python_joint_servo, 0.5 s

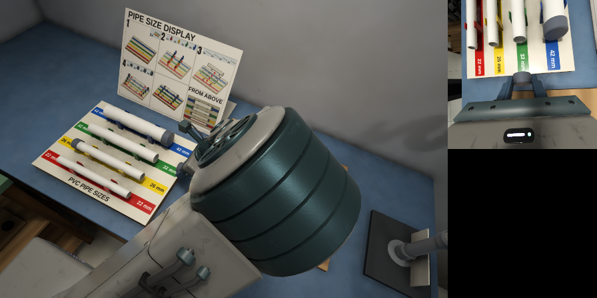R joints 40 46 40 115 0 38 -97, 484 38 872, -11 48 -87, 99 2 -12, 37. Torso joints 535. Base. Camera 209 -158 1493, 53 17 -83, 43 -90 9
arm.servo_j([0.702, 0.801, 0.696, 2.013, 0.003, 0.657, -1.687])
arm.gripper.move(0.037)
torso.move(0.535)
base.move(0.000, 0.000, 0.000)

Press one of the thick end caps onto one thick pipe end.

arm.servo_j([0.772, 0.996, 0.842, 2.011, 0.123, 0.605, -1.761])
arm.gripper.move(0.000)
